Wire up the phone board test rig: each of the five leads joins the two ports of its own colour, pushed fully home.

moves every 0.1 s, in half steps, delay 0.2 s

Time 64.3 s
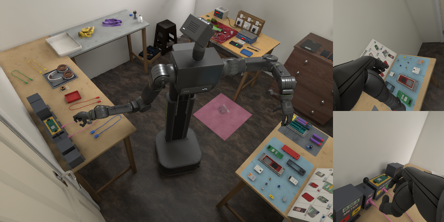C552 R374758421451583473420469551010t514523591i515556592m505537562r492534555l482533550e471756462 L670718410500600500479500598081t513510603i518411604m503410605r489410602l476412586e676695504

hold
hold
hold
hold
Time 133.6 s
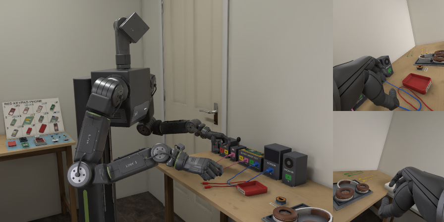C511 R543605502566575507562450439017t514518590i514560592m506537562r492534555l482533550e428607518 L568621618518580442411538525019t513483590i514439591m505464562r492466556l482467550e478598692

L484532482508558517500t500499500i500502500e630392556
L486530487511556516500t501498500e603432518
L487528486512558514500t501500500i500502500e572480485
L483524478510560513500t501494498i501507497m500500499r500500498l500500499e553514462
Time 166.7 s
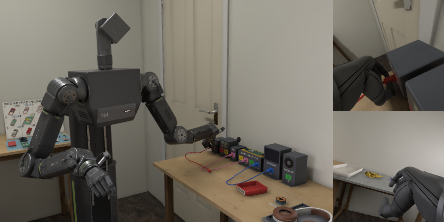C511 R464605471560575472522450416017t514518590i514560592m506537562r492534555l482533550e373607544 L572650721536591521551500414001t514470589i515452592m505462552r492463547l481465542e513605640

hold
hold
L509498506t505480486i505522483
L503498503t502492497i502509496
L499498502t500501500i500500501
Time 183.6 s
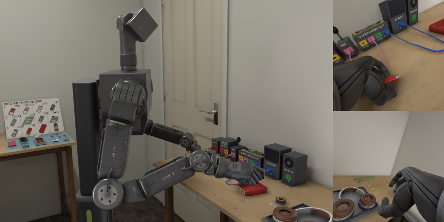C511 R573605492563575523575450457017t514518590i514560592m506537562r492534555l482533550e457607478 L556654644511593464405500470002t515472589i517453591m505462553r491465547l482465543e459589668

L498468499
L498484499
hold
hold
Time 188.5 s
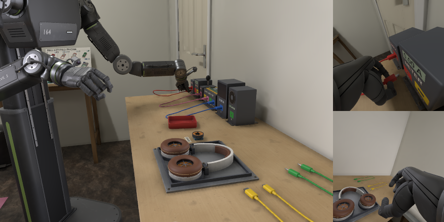C517 R462535404567575503558450436017t514518590i514560592m506537562r492534555l482533550e347536427 L527580605537593510524500403002t515471590i516453592m505461551r492464546l482464542e443531560

hold
hold
hold
L504498501
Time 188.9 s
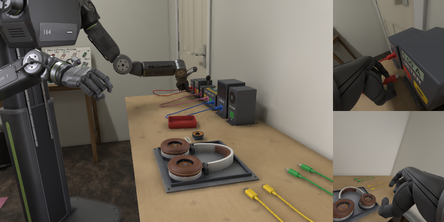C517 R462535404567575503558450436017t514518590i514560592m506537562r492534555l482533550e347536427 L528580605537593510524500403002t515472590i516453591m505462552r492464546l482464542e444531560

L508496502500502502500
L514494503499504504500
L514494503497504503500
L514494503
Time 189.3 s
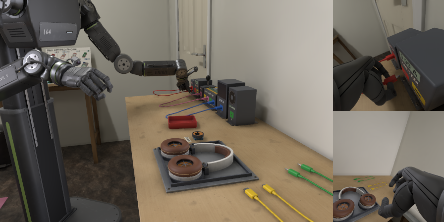C517 R462535404567575503558450436017t514518590i514560592m506537562r492534555l482533550e347536427 L530580605535593509523500403002t515472590i516453591m505462552r492464546l482464542e445530561

L510496502
L506496501
L506498501
hold
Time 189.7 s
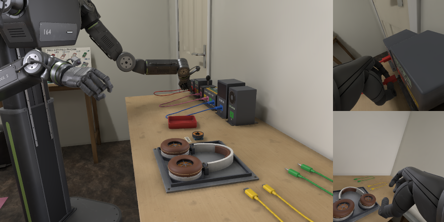C517 R462535404567575502558450436017t514518590i514560592m506537562r492534555l482533550e347536427 L532579605535593508522499403002t515472590i516453591m505462552r492464546l482464542e448528561

L502500500
L502500500t502485492i503515490r500500501l500501501
L504500501t503482489i504517487
L506500501t504479487i505519485
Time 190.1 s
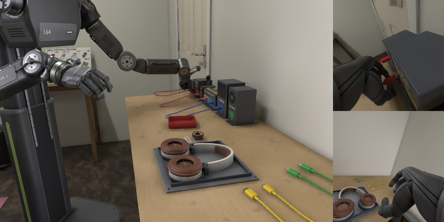C517 R462535404567575503558450436017t514518590i514560592m506537562r492534555l482533550e347536427 L532579605535593508523499403001t514472590i516453591m505462552r492464546l481465542e449527562

L506498501t504477485i505521482
L508496500t505475483i506523480
L508496500t506473480i507525477
L508496500
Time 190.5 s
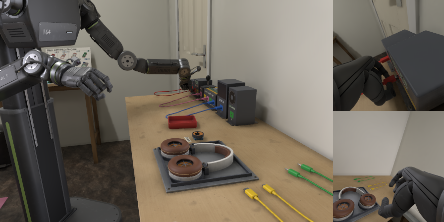C517 R462535404567575503558450436017t514518590i514560592m506537562r492534555l482533550e347536427 L532580606535593508523499403001t513471590i516453591m505462552r492464547l481465543e449527562

hold
hold
L511496499
L515494498
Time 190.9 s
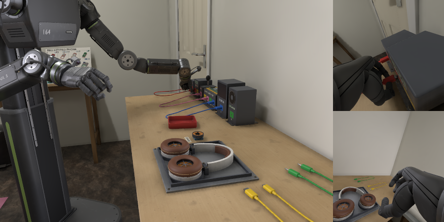C517 R462535404567575503558450436017t514518590i514560592m506537562r492534555l482533550e347536427 L533580606535593508523499403000t513470590i515452591m505462552r492464547l481465543e450526562

L515494499
hold
hold
hold
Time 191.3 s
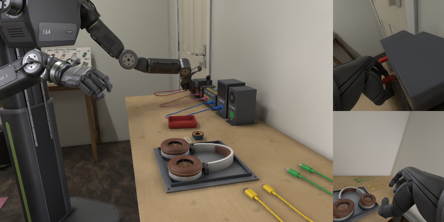C517 R462535404567575503558450436017t514518590i514560592m506537562r492534555l482533550e347536427 L534580605535593508523499403000t512469589i515452592m505462552r492464547l481465543e451525562

hold
L513496499
L516496500
L521496499
L523496499
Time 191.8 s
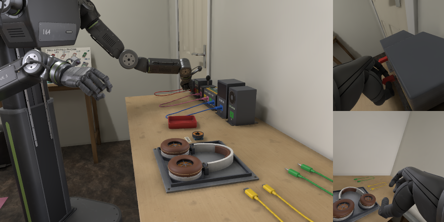C517 R462535404567574503558450436017t514518590i514560592m506537562r492534555l482533550e347536427 L534580606535593508523499403000t512469589i515451592m505462552r492464547l481465543e452525562

hold
hold
L513498499
hold
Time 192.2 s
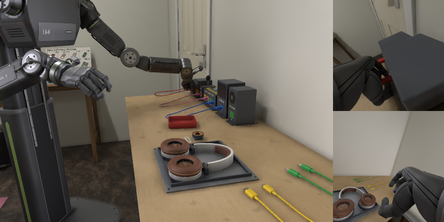C517 R462535404567575502558450436017t514518590i514560592m506537562r492534555l482533550e347536427 L536580606535593508523499403000t511468589i515451591m505462552r492464547l481465543e454523562

hold
L504496499t506481487i505522484
L502498499t502493496i502509496
L500498498t500501500i500500501
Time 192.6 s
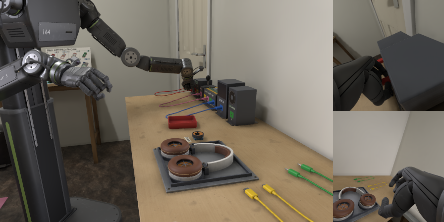C517 R462535404567575502558450436017t514518590i514560592m506537562r492534555l482533550e347536427 L536580606535593508523499403000t511468589i515451591m505462552r492464547l481465543e454523562

L499498498i499499500
L491498496501502496500t500502500i499499499
L483498496502504492500t501502500i500499499
L474498496502504490500t501502500i500499499
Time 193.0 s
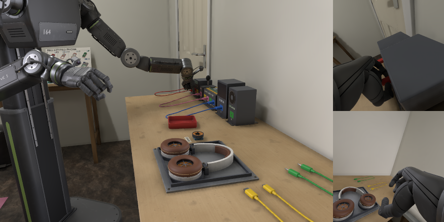C517 R462535404566575502558450436017t514518590i514560592m506537562r492534555l482533550e347536427 L536579605536593508522499403003t510470589i515448592m505462552r492464547l481465543e452524562

L472496497502504490500
L472496495503502488500t500501500
L474498496503502488500t500501500m500501502r500500501l500500501
L482498498t502501501m500501505
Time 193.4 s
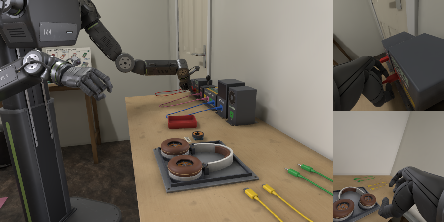C517 R462535404567575502558450436017t514518590i514560592m506537562r492534555l482533550e347536427 L531579605543590508520500402005t511472589i515447591m505462552r492464547l481465543e444530561

Lr500502505l501502504
Lt503501501m500500505r500501503l501501503
Lm500500505r500502505l501501505
Lm500500505r500501504
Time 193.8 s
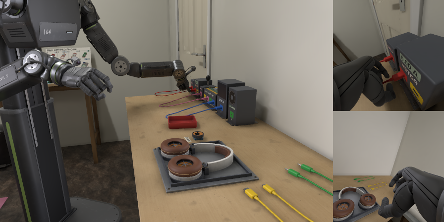C517 R462535404567575503558450436017t514518590i514560592m506537562r492534555l482533550e347536427 L530579605545589509520500402006t514474590i515447591m505463558r492465551l482467546e441533561

Lm500500502r500501504
Lm500500501r500500502l500500501
L498498501m500500501l500500501
L496498501
hold
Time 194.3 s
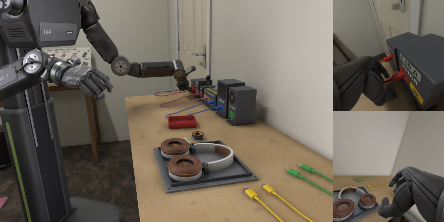C517 R462535404567575503558450436017t514518590i514560592m506537562r492534555l482533550e347536427 L530579605545589509520500402006t514474590i515447591m505464562r492466555l482467550e441533561

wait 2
Lt500498500i500503500
Lt500496500i500505500
L498498501
Lt500497500i500505500
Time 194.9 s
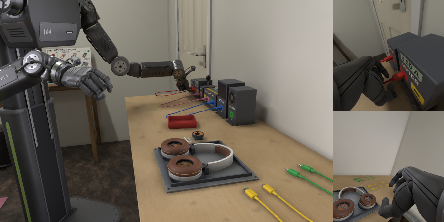C517 R462535404567575503558450436017t514518590i514560592m506537562r492534555l482533550e347536427 L529579605545589509520500402004t514473590i515449592m505464562r492466555l482467550e440533561

Lt500498500i500505500
Lt500497500i500505500
Lt500497500i501505499
Lt500496500i500503499
